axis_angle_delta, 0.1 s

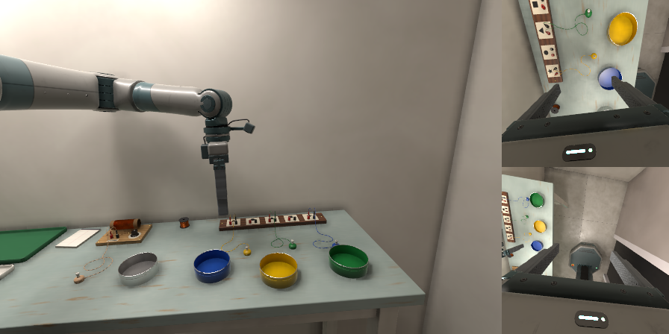R 596 89 504, 0 0 -100, 0 -100 0, 128. L 433 565 148, -1 -4 -100, 8 -100 4, 128. Camera 500 -37 405, 2 96 -27, 100 -4 -6

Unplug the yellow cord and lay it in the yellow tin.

right position: 0.0 0.0 0.0; rotation: 0.74 -0.59 0.32 0.1
left position: 1.2 -1.2 -1.6; rotation: 0.40 -0.20 -0.89 3.4
